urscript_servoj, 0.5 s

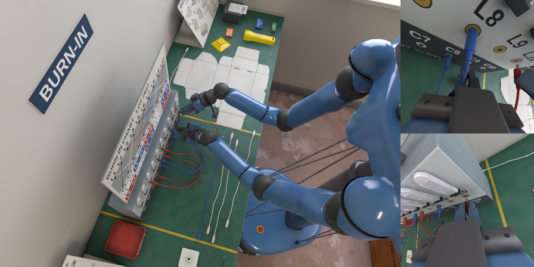R joints 4 13 95 23 -64 4, 668 -184 927, 70 29 -65, 0 -91 -41, 11. L joints -32 26 61 -10 -37 48, 668 -120 842, 71 -31 -64, 1 -90 44, 10. Torso joints 686. Base. Camera 437 434 2066, 10 -42 -90, -96 -27 2
servoj([0.0775, 0.2309, 1.6631, 0.3937, -1.1172, 0.0674]) # right
rq_move(226) # right
servoj([-0.5544, 0.4511, 1.0625, -0.1816, -0.6483, 0.8451]) # left
rq_move(228) # left
set_torso([0.686])
set_base([0.000, 0.000, 0.0000])

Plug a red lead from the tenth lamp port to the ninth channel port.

servoj([0.0792, 0.2987, 1.5591, 0.4192, -1.0969, 0.0269]) # right
rq_move(255) # right
servoj([-0.5332, 0.5280, 0.9298, -0.1652, -0.5928, 0.8248]) # left
rq_move(255) # left
set_base([-0.001, 0.000, -0.0006])
